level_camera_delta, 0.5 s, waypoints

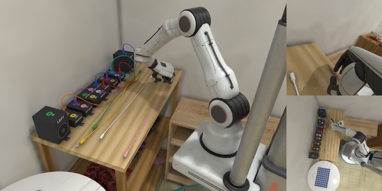R 130 737 1288, 0 95 31, 98 -6 17, 7, tips 25 46 155, 25 87 157, 9 62 105, -14 57 93, -31 56 84. Base. Camera 1620, 0 55 84, 100 -1 0

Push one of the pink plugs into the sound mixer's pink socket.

R530511486513547504501t500500500i500500500m500500500r500501499l500500500 B500500500
